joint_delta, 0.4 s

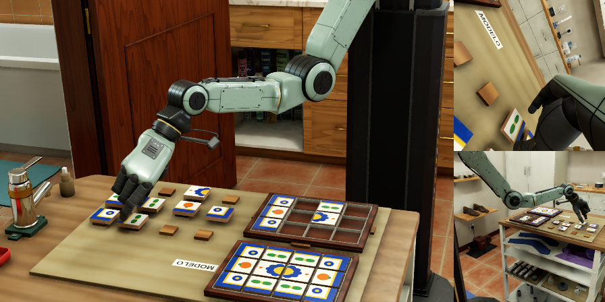R joints 33 31 71 4 -55 -46, 703 -397 58, 5 -47 -88, 100 6 2, 37, tips 19 17 149, 19 94 150, 8 52 90, -13 48 79. Torso joints 651. Camera 1950 375 790, -84 -37 -39, -38 92 -5

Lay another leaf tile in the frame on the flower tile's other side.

R498497490499513500501t500500500i500500500m500500500r500500500
